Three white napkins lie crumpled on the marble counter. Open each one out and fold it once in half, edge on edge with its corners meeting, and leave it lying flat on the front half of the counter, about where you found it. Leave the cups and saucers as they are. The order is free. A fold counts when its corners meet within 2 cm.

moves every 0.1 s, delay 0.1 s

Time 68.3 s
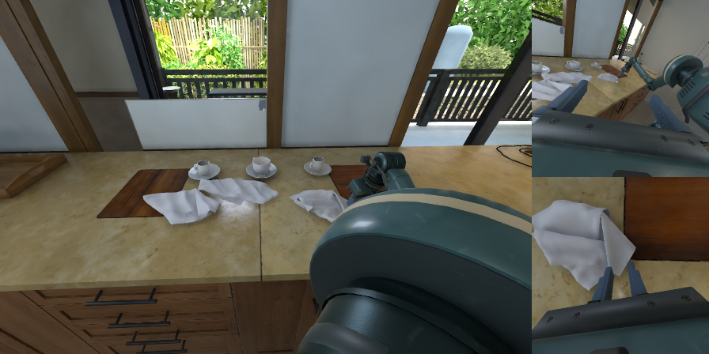C533 R575621395490594533596500529026e585597307 L415553291579506561562487422110e403597208 E453534

R495516496500497500500
R496519496500497500500
R497517497500498500500
R499513499
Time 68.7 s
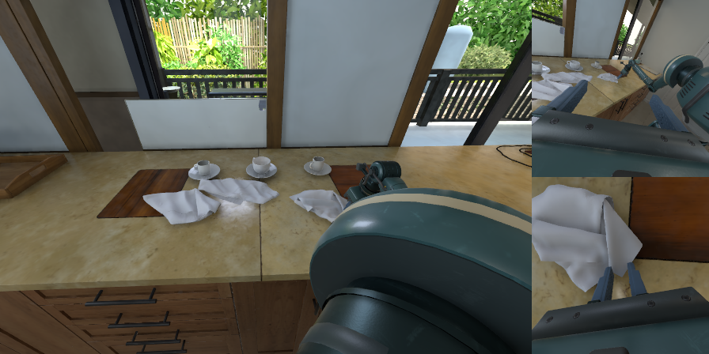C533 R573629394489594532595500533026e584599304 L415553291579506561562487422110e403597208 E453534

R500509500
R500506500
hold
R500501500
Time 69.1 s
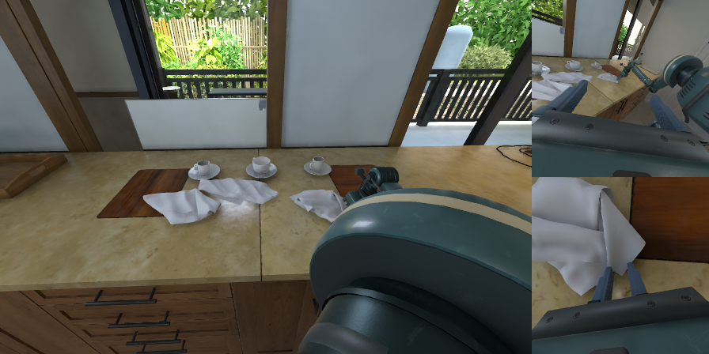C533 R573631394489594532595500533025e584599303 L415553291579506561562487422110e403597208 E453534

R500501500500500500494
hold
hold
hold
R500501500500500500493
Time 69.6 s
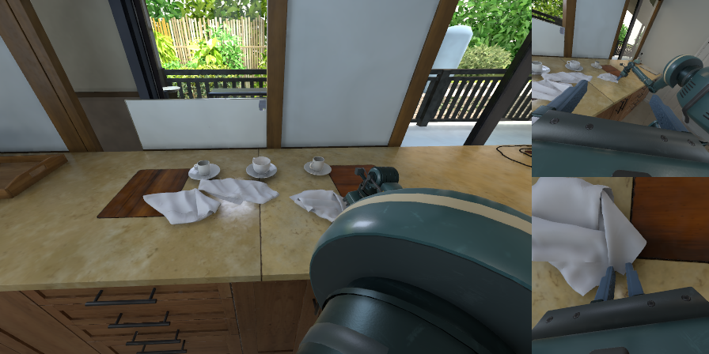C533 R573631394488594532595500533020e584600303 L415553291579506561562487422110e403597208 E453534

hold
hold
hold
R500501500500500499496
